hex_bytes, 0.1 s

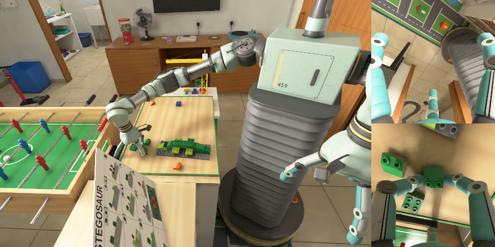R -252 681 659, 19 98 4, -32 10 -94, 94, tips 0 -25 147, 22 14 147, -98 57 126. L 270 367 221, 0 100 0, -84 0 54, 142, tips 0 82 147, 71 -41 147, -71 -41 147. Base. Camera 708, -3 62 78, 100 5 0

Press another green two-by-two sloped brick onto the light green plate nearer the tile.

8008008008008008007368008107F27FE7F27F3800800800800800800800800800000800800800800800800800800800800800800
